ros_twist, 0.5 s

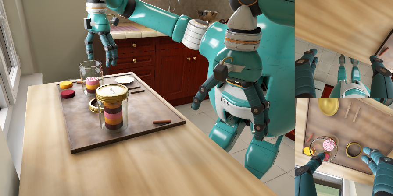R 467 -368 158, 0 0 -100, -7 100 0, 94, tips 0 -57 146, 12 55 147, -12 53 147. L 462 91 130, 0 0 -100, 0 -100 0, 126, tips 0 75 145, 12 -74 147, -12 -74 147. Base. Camera 857 243 363, -64 -63 -45, -71 71 2

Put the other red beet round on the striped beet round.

right_twist: {linear: {x: 0.022, y: -0.024, z: 0.034}, angular: {x: 0.00, y: 0.00, z: -0.88}}
right_gripper: {position: 0.067}
right_thumb: {thumb_x: 0.000, thumb_y: 0.017, thumb_z: 0.000}
right_index: {index_x: 0.000, index_y: -0.024, index_z: 0.000}
right_middle: {middle_x: 0.000, middle_y: -0.019, middle_z: 0.000}
left_twist: {linear: {x: 0.000, y: 0.000, z: 0.000}, angular: {x: 0.00, y: 0.00, z: 0.00}}
left_gripper: {position: 0.126}
left_thumb: {thumb_x: 0.000, thumb_y: 0.000, thumb_z: 0.000}
left_index: {index_x: 0.000, index_y: 0.000, index_z: 0.000}
left_middle: {middle_x: 0.000, middle_y: 0.000, middle_z: 0.000}
cmd_vel: {linear: {x: 0.000, y: 0.000}, angular: {z: 0.000}}
